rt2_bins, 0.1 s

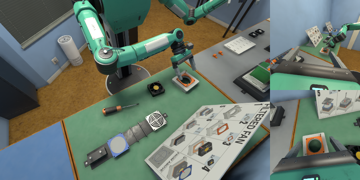R 628 79 93, 69 5 -72, 8 -100 0, 104. L 542 467 324, 52 -83 -18, -85 -48 -23, 110. Base. Camera 884 -405 630, -49 27 -83, 53 85 -4

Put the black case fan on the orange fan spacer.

0 123 112 129 129 131 121 9 128 128 128 128 128 128 0 128 128 128
